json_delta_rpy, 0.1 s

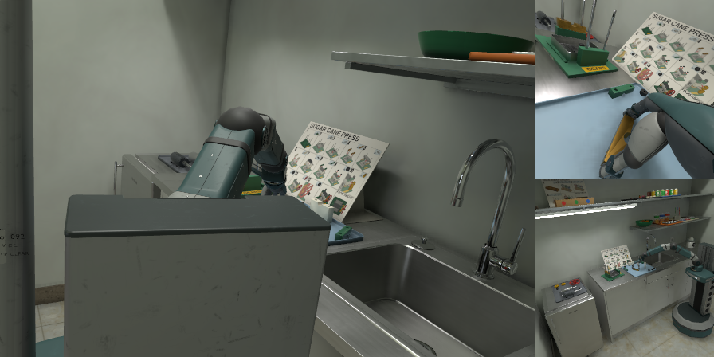R 694 -409 936, 21 15 -97, 59 -81 0, 87, tips 14 -5 124, 21 98 126, 4 97 125. Base. Camera -486 103 1371, 89 -38 -25, -36 -92 12

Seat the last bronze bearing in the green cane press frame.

{"arm": {"grip": 0.76}}
